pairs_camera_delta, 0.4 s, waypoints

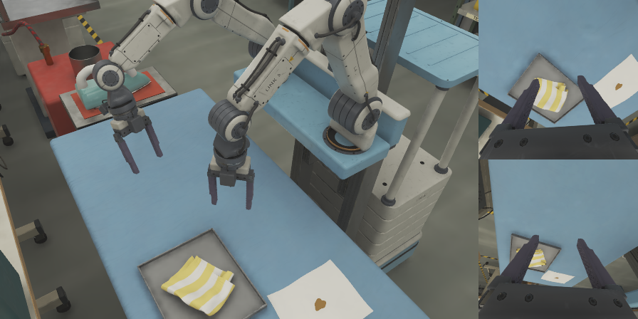R -246 3 1056, 26 83 50, 64 -54 55, 71. L -18 99 934, 0 71 70, 98 13 -13, 71. Camera 1745, 0 -71 -70

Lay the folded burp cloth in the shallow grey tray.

done
